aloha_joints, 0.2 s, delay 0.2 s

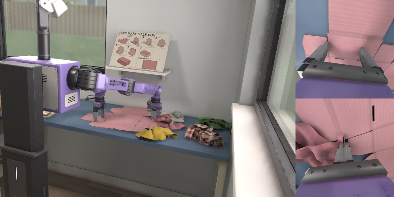R joints 76 26 93 15 -61 -94 18, 643 -432 26, -2 3 -100, 3 100 3, 3. L joints 78 0 80 69 -71 -90 10, 481 -86 15, 0 -2 -100, 100 4 0, 94. Torso joints 757. Base. Camera -1036 -935 629, 92 30 -25, 33 -94 7
[1.357, -0.005, 1.390, 1.204, -1.242, -1.565, 0.173, 1.00, 1.327, 0.450, 1.621, 0.261, -1.059, -1.639, 0.319, 0.03, 0.757, 0.000, 0.000, 0.000]

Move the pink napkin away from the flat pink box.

[1.338, -0.004, 1.381, 1.193, -1.260, -1.553, 0.136, 1.00, 1.330, 0.400, 1.619, 0.191, -1.060, -1.626, 0.287, 0.04, 0.756, 0.000, 0.000, 0.000]
